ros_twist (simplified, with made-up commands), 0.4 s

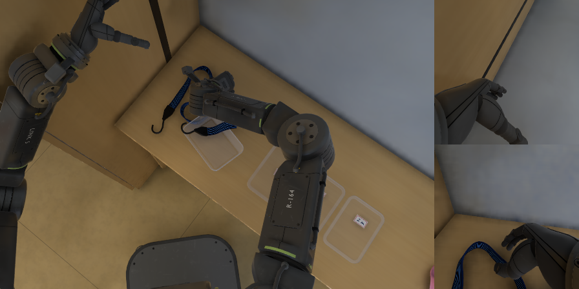R 631 -208 51, 36 25 -90, 38 -92 -11, 32, tips 13 17 104, 20 61 105, 5 62 105, -9 33 55, -18 33 49. L 569 -82 505, -1 -99 -13, -90 6 -43, 81, tips 13 10 103, 18 -89 104, 3 -89 105, -11 -90 102, -24 -88 86. Camera 197 -155 1033, 25 -4 -97, -14 -99 0

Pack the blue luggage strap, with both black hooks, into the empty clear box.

right_twist: {linear: {x: 0.007, y: 0.003, z: -0.061}, angular: {x: -0.01, y: 0.05, z: 0.00}}
right_gripper: {position: 0.025}
right_thumb: {thumb_x: 0.000, thumb_y: 0.000, thumb_z: 0.001}
right_index: {index_x: 0.000, index_y: 0.000, index_z: 0.000}
right_middle: {middle_x: 0.000, middle_y: -0.003, middle_z: 0.001}
right_ring: {ring_x: 0.000, ring_y: 0.002, ring_z: 0.002}
right_little: {little_x: 0.001, little_y: 0.000, little_z: 0.003}
left_twist: {linear: {x: 0.000, y: 0.000, z: 0.000}, angular: {x: 0.00, y: 0.00, z: 0.00}}
left_gripper: {position: 0.081}
left_thumb: {thumb_x: 0.000, thumb_y: 0.000, thumb_z: 0.000}
left_index: {index_x: 0.000, index_y: 0.000, index_z: 0.000}
left_middle: {middle_x: 0.000, middle_y: 0.000, middle_z: 0.000}
left_ring: {ring_x: 0.000, ring_y: 0.000, ring_z: 0.000}
left_little: {little_x: 0.000, little_y: 0.000, little_z: 0.000}
